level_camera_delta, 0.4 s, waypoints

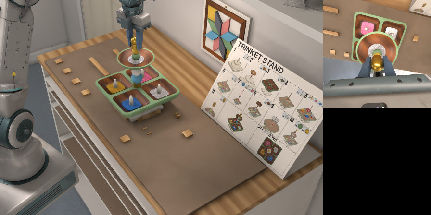R -90 708 1164, 1 100 0, 77 -1 -63, 28. Base. Camera 995, 0 65 76, 100 0 0

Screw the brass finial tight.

R501502499500494500514 B500500500
